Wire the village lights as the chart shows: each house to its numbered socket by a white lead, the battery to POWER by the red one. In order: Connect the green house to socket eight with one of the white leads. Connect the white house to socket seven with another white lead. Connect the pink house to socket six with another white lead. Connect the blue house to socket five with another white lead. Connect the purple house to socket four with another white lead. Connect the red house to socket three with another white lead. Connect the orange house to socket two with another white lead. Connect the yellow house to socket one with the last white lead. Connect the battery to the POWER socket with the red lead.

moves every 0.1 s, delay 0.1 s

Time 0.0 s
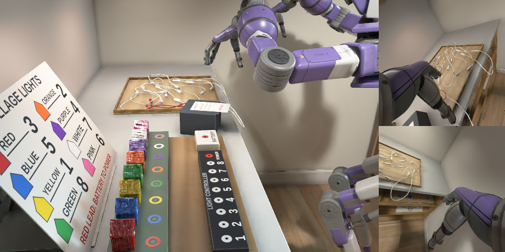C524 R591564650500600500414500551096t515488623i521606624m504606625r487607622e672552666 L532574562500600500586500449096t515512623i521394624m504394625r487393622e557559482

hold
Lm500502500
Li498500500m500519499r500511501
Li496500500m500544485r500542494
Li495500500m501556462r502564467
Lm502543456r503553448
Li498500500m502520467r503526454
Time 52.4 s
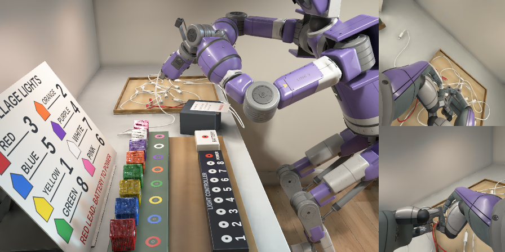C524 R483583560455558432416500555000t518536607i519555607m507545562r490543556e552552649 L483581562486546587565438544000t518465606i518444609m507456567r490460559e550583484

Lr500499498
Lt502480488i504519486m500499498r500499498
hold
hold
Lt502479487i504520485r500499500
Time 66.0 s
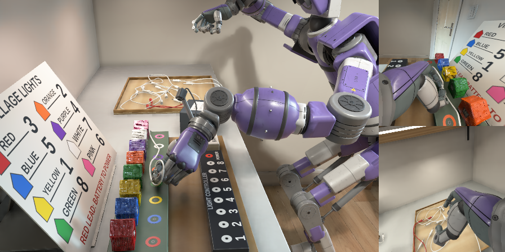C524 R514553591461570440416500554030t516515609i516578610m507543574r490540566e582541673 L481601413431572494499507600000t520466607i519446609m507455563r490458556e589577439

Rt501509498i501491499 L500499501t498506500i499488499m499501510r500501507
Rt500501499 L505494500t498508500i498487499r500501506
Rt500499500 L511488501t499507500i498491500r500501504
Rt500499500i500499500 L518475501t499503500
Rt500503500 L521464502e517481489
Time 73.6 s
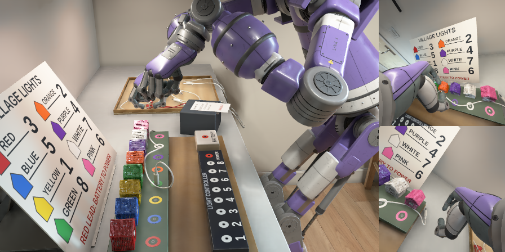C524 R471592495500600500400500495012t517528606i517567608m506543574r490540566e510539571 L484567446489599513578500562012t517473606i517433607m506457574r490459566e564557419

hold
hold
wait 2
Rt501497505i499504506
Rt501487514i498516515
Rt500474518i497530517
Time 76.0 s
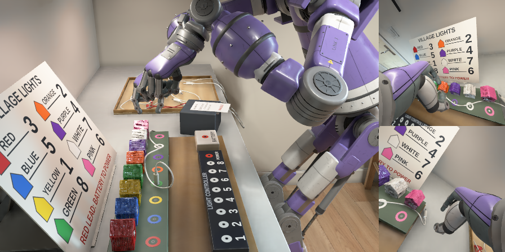C524 R471592495500600500400500495018t515524624i515570625m506543574r490540566e510539571 L484567445489599514578500562012t517473606i517433607m506457574r490459566e564557419

Rt501513497i502485497m500500498r500500498
Rt500502500i500497500m500501500r500500499
hold
Rt500501500i500498500m500500501
Rt501517495i502482494m500500498r500500498
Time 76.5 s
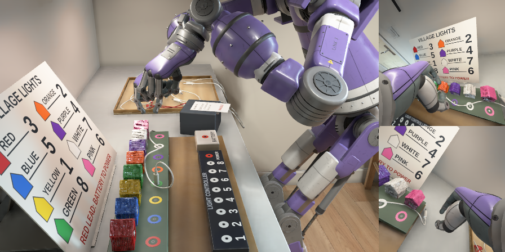C524 R471592495500600500400500495011t515528624i516565625m507544574r490540565e510539571 L484567445489599514578500562012t517473606i517433607m506457574r490459566e564557419

Rt500503499i500497499m499500500r500500501
Rt500496502i499507502m500500501
Rt499490503
Ri499507502
hold
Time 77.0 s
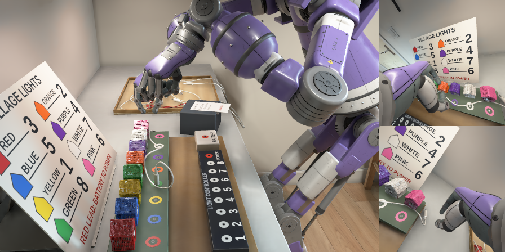C524 R471592495500600500400500495009t515530624i516564625m506544575r490540566e510539571 L484567445489599514578500562012t517473606i517433607m506457574r490459566e564557419

R500500500500502500500
R503503496500509500500
R506507490501517500500
R508511485501525500500
R509513484500528500500e511501457
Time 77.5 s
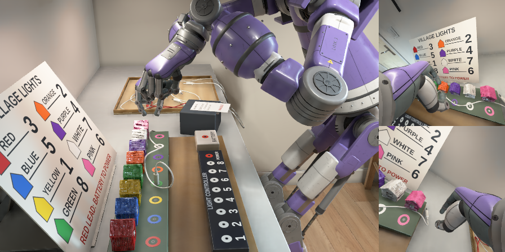C524 R473594492500600500401500517010t515529624i515565626m507544575r490540566e512541562 L484567445489599513578500562012t517473606i517433607m506457574r490459566e564557419

R507517488500523501500e511501464
R504518493501515501500
R502518497
R501513498500502500500
R500511500
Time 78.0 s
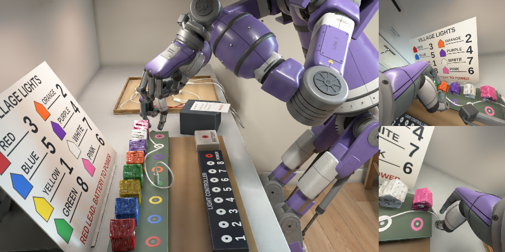C524 R475602488500600501408500540010t515529624i515565626m507544575r490540566e516542551 L484567445489599513578500562012t517473606i517433607m506457574r490459566e564557419

R500508500
R500505500
hold
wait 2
Rt500505500i500495500
hold
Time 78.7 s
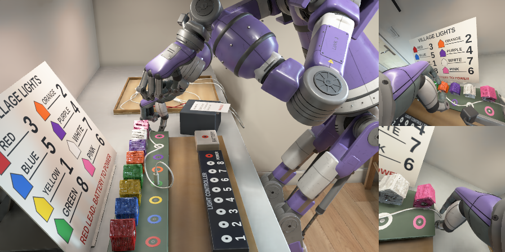C524 R475605488500600500408500540010t515529624i515565626m507544575r490540566e517544550 L484567445489599514578500562012t517473606i517433607m506457574r490459566e564557419

Rt500505500i500494500
Rt500504500i501494500
Rt500504500i501494500
Rt500504500i501494500
Rt500504500i501494500
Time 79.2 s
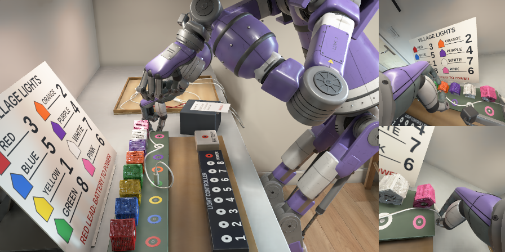C524 R475605488500600500408500540000t515535624i516557626m507544575r490540566e517544550 L484567445489599514578500562012t517473606i517433607m506457574r490459566e564557419

Rt500504500i501494499
Rt500505500i501494498
Rt500506500i501495499
Ri500498500
Rt500508497i501493497m500500499r500500499
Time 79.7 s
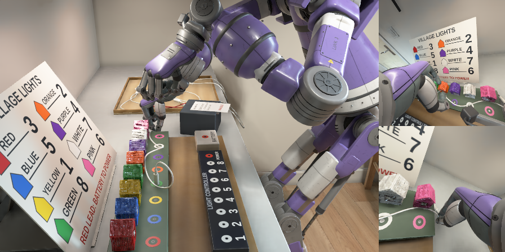C524 R475605488500600500408500540000t515538625i517551625m507544575r490540566e517544550 L484567445489599514578500562012t517473606i517433607m506457574r490459566e564557419

Rt501512495i502486495m500500497r500500497
Rt502516494i503483493
Rt501517494m500500497r500500497
Rm500500497r500500497
Rm500500497
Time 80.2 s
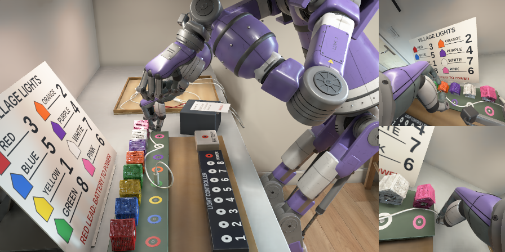C524 R475605488500600500408500540000t515538625i517550625m507544571r490540563e517544550 L484567445489599514578500562012t517473606i517433607m506457574r490459566e564557419

Ri503486494r500500498
Rt501509496i501494497m500500501r500500501
Rt500499499i499506500m500500504r500500504
Rt500493499i498512500m500500505r500500505
Rt500492500i498513500
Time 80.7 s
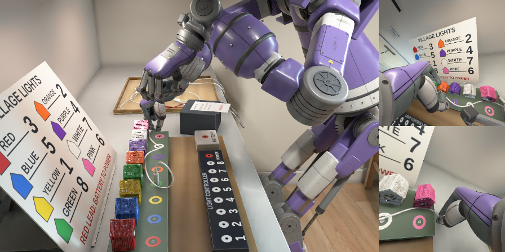C524 R475605488500600500408500540000t514538624i517552625m507544572r490540563e517544550 L484567445489599514578500562012t517473606i517433607m506457574r490459566e564557419

Rt501492500i499511500
Rt500497500i499504500
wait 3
Ri500499500
R500499500
R500500500
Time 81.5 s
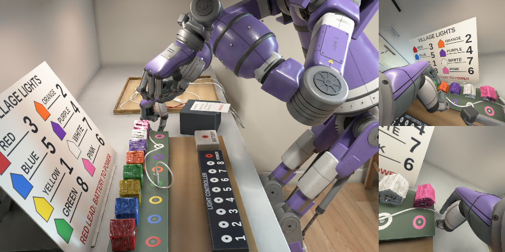C524 R475605488500600500408500540008t515531624i515563625m507544574r490540566e517544550 L484567445489599514578500562012t517473606i517433607m506457574r490459566e564557419

R499502499
R499505498500501500500
R499506498
R499505498
hold
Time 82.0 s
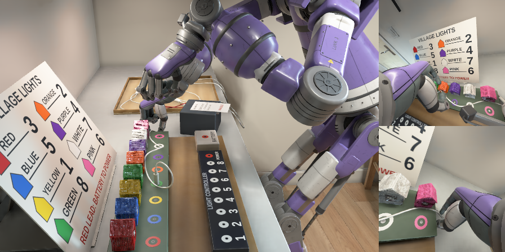C524 R474606487500600500409500541007t514531624i515563625m507544574r490540566e518545549 L484567445489599514578500562012t517473606i517433607m506457574r490459566e564557419

Rt501500500
hold
hold
Rt501503500i500498500
Rt501504500i500496500
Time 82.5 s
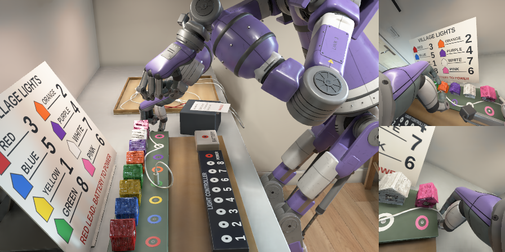C524 R474607487500600500409500541006t514531624i515562625m507544574r490540566e518545549 L484567445489599514578500562012t517473606i517433607m506457574r490459566e564557419

hold
R500500500t501503500i501496500
Rt500503500i500496500
Ri500496500
Rt500503500i500496500
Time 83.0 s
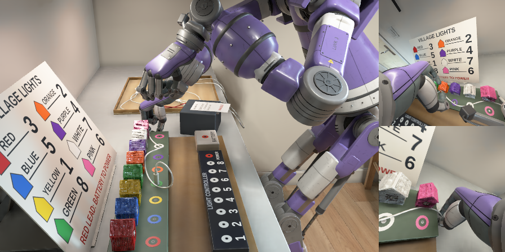C524 R474607487500600500409500541000t515537624i516556625m507544574r490540566e518545549 L484567445489599514578500562012t517473606i517433607m506457574r490459566e564557419

Rt500503500i500496500
Rt500503500i500496500
Rt500503500i500496500
Rt500503500i501495499
Rt500504500i501495498
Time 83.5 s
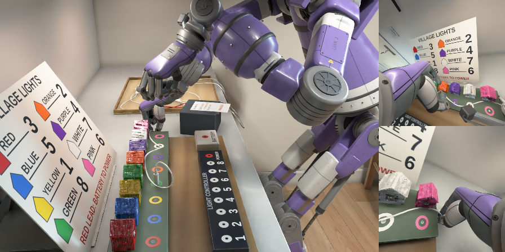C524 R474607487500600500409500541000t515539624i516553626m507544574r490540566e518545549 L484567445489599514578500562012t517473606i517433607m506457574r490459566e564557419

Rt500505500i501495498
Rt500505500
Rt500506500i500497500
Rt500507499
hold
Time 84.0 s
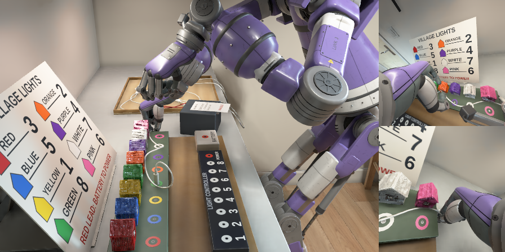C524 R474607487500600500409500541000t514542626i517552625m507544574r490540566e518545549 L484567445489599514578500562012t517473606i517433607m506457574r490459566e564557419

hold
Rt501505499
R500498501499501500500
R499493503498504501500
R498489507497508501500
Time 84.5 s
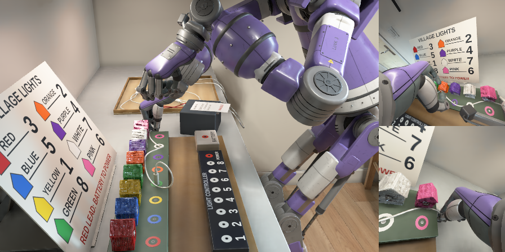C524 R474605488499600499410500543000t514542626i516552626m507544574r490540566e517544549 L484567445489599514578500562012t517473606i517433607m506457574r490459566e564557419

R497492511497513502500i501497499
R496497514497518502500t501510497i501495498
R496500515496521503500t502515495i502490496m500499497r500500497
R496500516496521503500t502518494i502485495e498499502
R496500516496520504500m500500497r500500497e498498502
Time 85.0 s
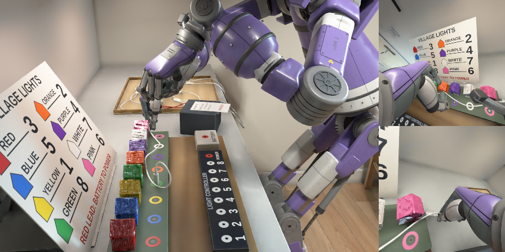C524 R472603494494600493427500568000t514544625i516553626m507544572r490540564e517544551 L484567445489599514578500562012t517473606i517433607m506457574r490459566e564557419

R495500515497520504500m500500497r500500497
R496501515497520504500m500500497
R496501514497520504500m500500497r500500497e499497499
R496500515498520504500m500500497r500501497e499496498
R495500515498521505500m500500497
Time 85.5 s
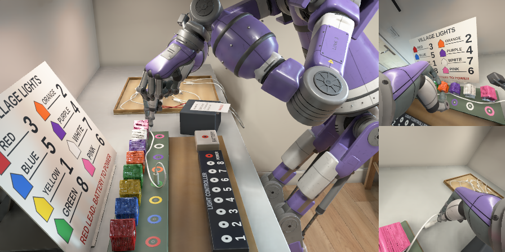C524 R470603501484598491453500588000t513543625i516552626m506544569r490541560e516544552 L484567445489599514578500562012t517473606i517433607m506457574r490459566e564557419

R496502514498521505500m500500497r500501497
R497504512499518504500m500500497
R498508508500511502500m500500497r500501498e502499495
R499512504500505501500m500500497e501499496
R499512501500502501500r500501499
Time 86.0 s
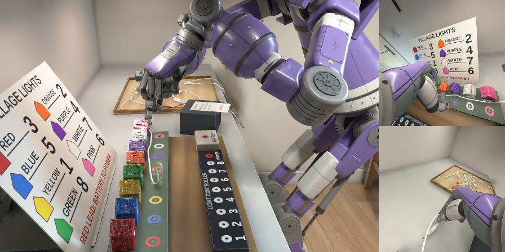C524 R468606507476597495480500598000t513543625i516552626m506545565r490542556e517544550 L484567445489599514578500562012t517473606i517433607m506457574r490459566e564557419

R500510500
R500505500
Rm500500499
hold
hold
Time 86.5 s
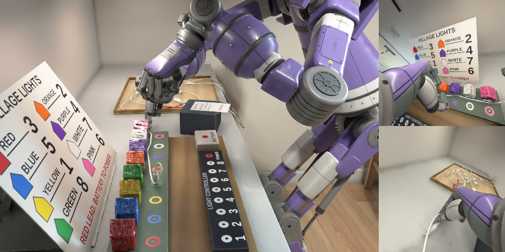C524 R468609507475597495481500598000t513543625i516552626m506545564r490543556e518545548 L484567445489599514578500562012t517473606i517433607m506457574r490459566e564557419

Rt503517494i503486495
Rt502506498i501495498m500500502r500499503
Rt502491500i499509500m500499506r500499506
Rt500478500i498514499r500500507
Rt501481499i497518499m500500506r500499506
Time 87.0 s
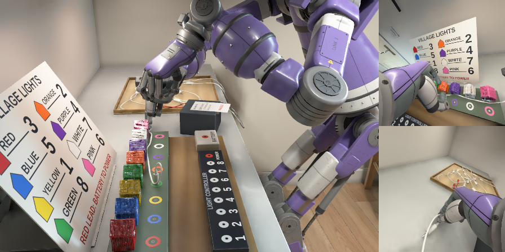C524 R468609507475597495481500598000t515537626i516557626m506544568r490542561e518545548 L484567445489599514578500562012t517473606i517433607m506457574r490459566e564557419

Ri498513499m500501504r500499505
Rt500496499m500500502
Ri500502500m500500502r500499502
hold
Rt500501500i500500501m500500502
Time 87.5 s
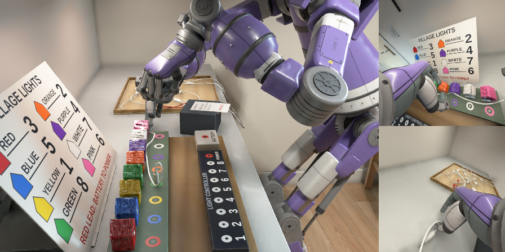C524 R468609507475597495481500598018t515524625i515570625m506544572r490540566e518545548 L484567445489599514578500562012t517473606i517433607m506457574r490459566e564557419

hold
Rm500499501
R500499499
R500496499
R500492499
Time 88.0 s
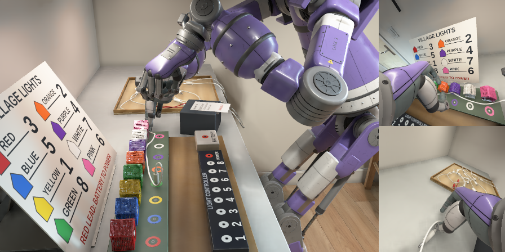C524 R468609507475597495481500598017t515525625i515570626m507543574r490540566e518545548 L484567445489599514578500562012t517473606i517433607m506457574r490459566e564557419

R500486499
R500480499
R500470499
R500463501
R500462502
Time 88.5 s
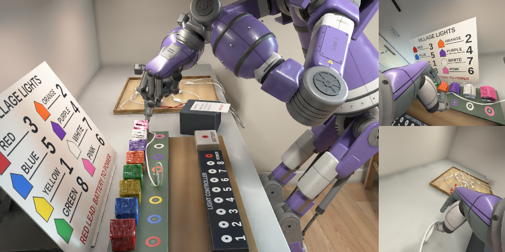C524 R468598507475597495480500598017t515524625i515570626m507543574r490540566e516541550 L484567445489599514578500562012t517473606i517433607m506457574r490459566e564557419

R500469502e493478507
R500484502e496485503
R499495501
hold
hold
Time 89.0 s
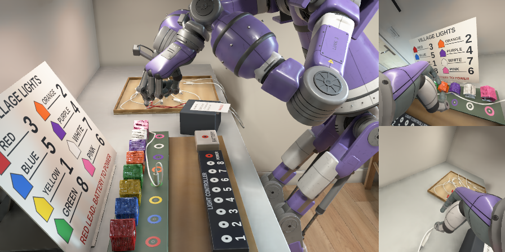C524 R467588507475597495481500598017t515524625i515570626m507543574r490540566e513533552 L484567445489599514578500562012t517473606i517433607m506457574r490459566e564557419

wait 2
Rt500494501i500507501
Rt500482502i500519502
Rt500471500i500529499
Rt500470498i500528497
Rt500479496
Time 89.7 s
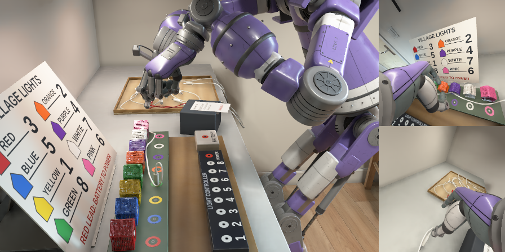C524 R468588507475597495481500598056t515499626i515597626m507543574r490540566e513533552 L484567445489599514578500562012t517473606i517433607m506457574r490459566e564557419

hold
Rt500496499
hold
hold
hold
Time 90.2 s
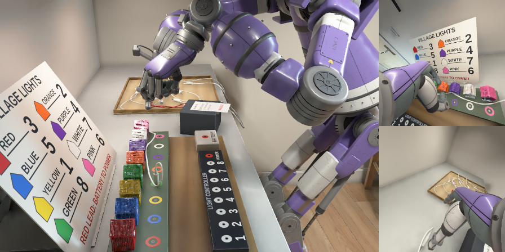C524 R468588507475597495481500598071t515488623i515605624m507543574r490540566e513533552 L484567445489599514578500562012t517473606i517433607m506457574r490459566e564557419

hold
R500484509t500504501i500491501
R498469521499498499500t500509501i500485501e488476529
R494468539498493497500t500511501i500484497e484464551
R492478555498487495500t500512500i500487490e487456568
R494486564497483494500t500511496i501487483e494456576
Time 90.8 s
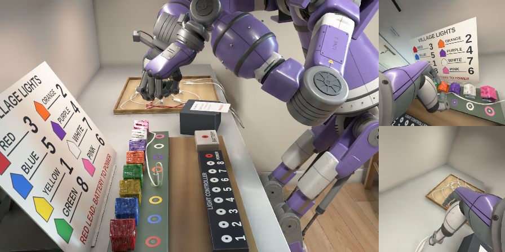C524 R467579515477597493476501597055t515496624i515590624m507543574r490540566e509525563 L484567445489598514578500562012t517473606i517433607m506457574r490459566e564557419

R497489567497482495500t500512489i501490486e503465579
R501492565498482496500t501512483i502490492
R503491564499481497500t501509486i501490498
R507490564500480498500t501511492i501495500
R511492562501481499500t501510497i501495500
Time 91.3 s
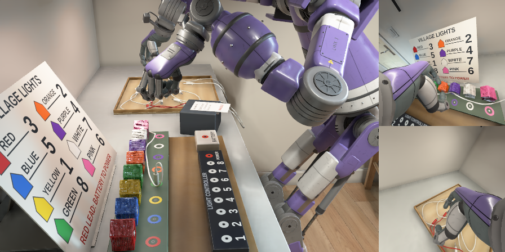C524 R466573551488598483444508583026t516516608i517570608m507543574r490540566e515509611 L484567445489598514578500562012t517473606i517433607m506457574r490459566e564557419

R515492562502481501500t501510499i500497500e543503569
R518491559503480503500t500499499i500498499e550505564
R519492553504482503500t500499499i501496498m500500498r500500498e552503555
R518493544504485503500t500499500i500499500m500500501r501500500
R511496526502491501500t500503500m500500501r500500501
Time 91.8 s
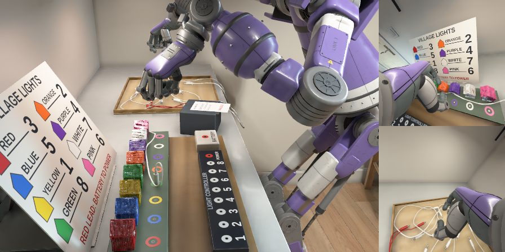C524 R474569579491598484421503561017t517522606i517567607m507543574r490540566e534510637 L484567446489598514578500562012t517473606i517433607m506457574r490459566e564557419

R504499509501497500500t500504500r500500501
Rt500501500i500499500
Rt501503499i501496499m500500498r500500498
Rt501500500i500499500m499500500r500500499
Rt501502500i500501500r500500501 B498502500
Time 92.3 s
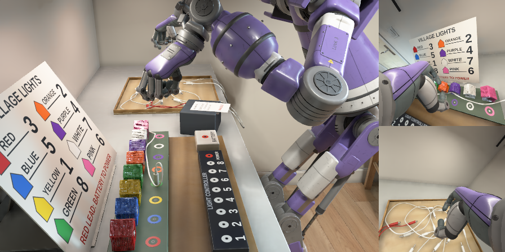C524 R477568585491598485416500555013t517526606i518565607m507543574r490540566e542511643 L484567445489599514578500562012t517473606i517433607m506457574r490459566e564557419

Rt500501501m500500501r500500501 B497507500
B495513500
B493519500
B490524499
L501500499 B489528499
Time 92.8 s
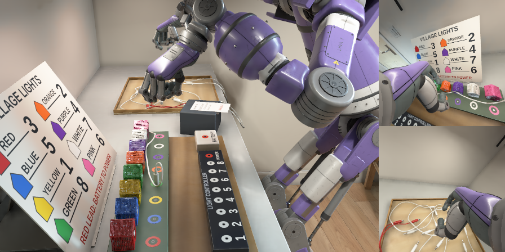C524 R479568581491598485417500555012t518528607i518566607m506543574r490540566e544511638 L486567441489599513578500562012t517473606i517433607m506457574r490459566e566557414

B488532499
B487535500
B486536499
B485538499
B484539499
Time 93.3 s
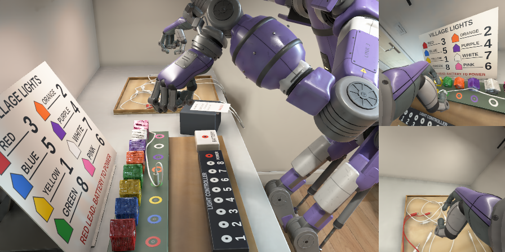C524 R486568565491598485417500555012t517528607i518566607m506543574r490540566e552511622 L493567425489599514578500562012t517473606i517433607m506457574r490459566e573557398

B484539500
B485538500
B486535499
B487533499
B489529499
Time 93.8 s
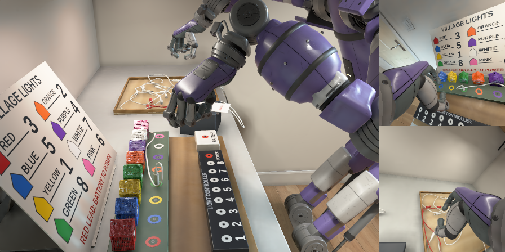C524 R496568545490598485417500556012t517528607i518566607m506543574r490540566e562511600 L502567404489599514579500562012t517473606i517433607m506457574r490459566e583557376

B491524500
B492520500
B494515500
B496510499
hold
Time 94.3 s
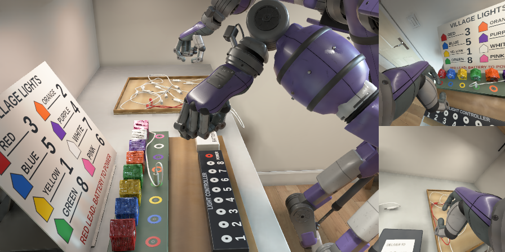C524 R501567534490598485417500556012t517528607i518566607m506543574r490540566e566511591 L507567394489598514579500562012t517473606i517433607m506457574r490459566e587557367

hold
hold
L493495518499503500500
L485491536499505499500
L478489553498508498500
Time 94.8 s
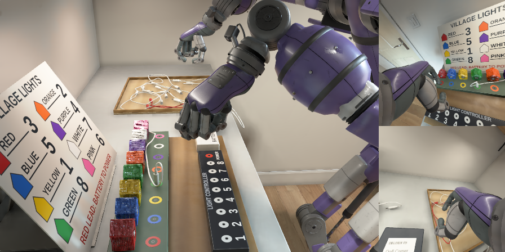C524 R501568534490598485417500556012t517528607i518566607m506543574r490540566e567511591 L506567396490599513580500561012t517472606i517433607m506457574r490459566e585557368

L476490559497509498500e451494531
L476493562497510499500e454489531
L476497560497510499500e459491535
L476502560498510499500e464496540
L475504562498511499500
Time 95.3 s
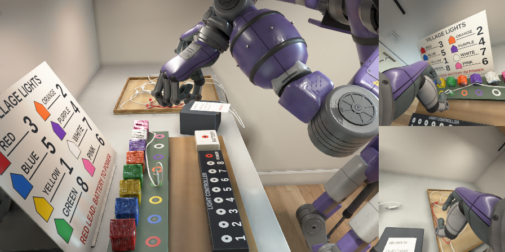C524 R501568534490598485417500556012t517528607i518566607m506543574r490540566e567511591 L494563425495599510588500547012t517472606i517433607m506457574r490459566e561555384

L476508562497511499500
L476510562497511499500
L476511561498511500500
L476512561498512500500e482490543
L477514559498512500500e483483538
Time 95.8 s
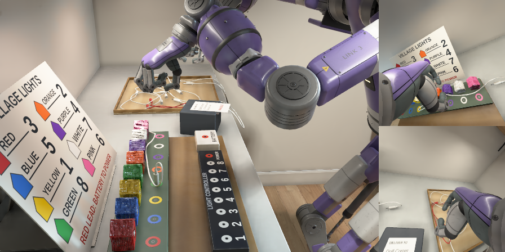C524 R501568534490598485417500556012t517528607i518566607m506543574r490540566e567511591 L482566457499600505596500529012t517472606i517433607m506457574r490459566e546552408

L477519559498511500500e486484540
L478526556499511500500e492492543
L479533553499511500500e497498545
L482543543499509501500e501501539
L487552532499507501500e501500528
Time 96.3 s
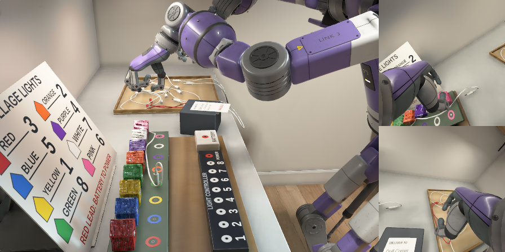C524 R501568534490598485417500556012t517528607i518566607m506543574r490540566e567511591 L470577486501600500600499510012t517472606i517433607m506457574r490459566e540546430

L493554516e501499512
L497549503e501501502
L499530498e501502497
L500513498
hold
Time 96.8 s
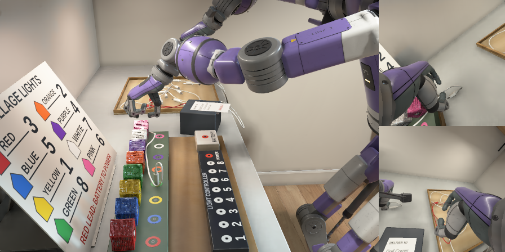C524 R501568534490598485417500556012t517528607i518566607m506543574r490540566e567511591 L466601494500600499600500503012t517472606i517433607m506457574r490459566e541546438

hold
hold
L499510500501503500500t500504500i500497500e501500499
L498519500501505500500e501501501
L498524500e503504503
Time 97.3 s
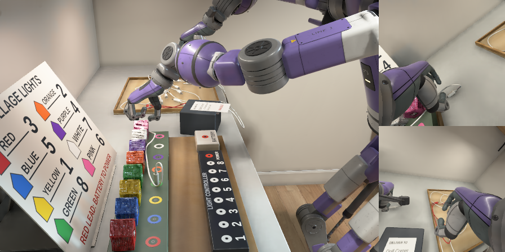C524 R501567534490598485417500556012t517528607i518566607m506543574r490540566e567511591 L466603494500600500600500501015t517474606i517432607m506457574r490459566e541546438

L500524501500502500500
L501521501
L502517500
L502513500
L502510500
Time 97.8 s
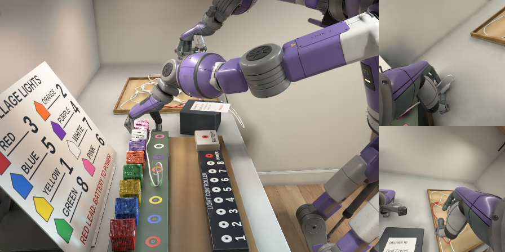C524 R501568534490598485417500556012t517528607i518566607m506543574r490540566e567511591 L466614495500600500600500498018t517476606i517430607m506457574r490459566e542549441

hold
L500502500
hold
Li499499501
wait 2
Lt500495500i500504501
hold
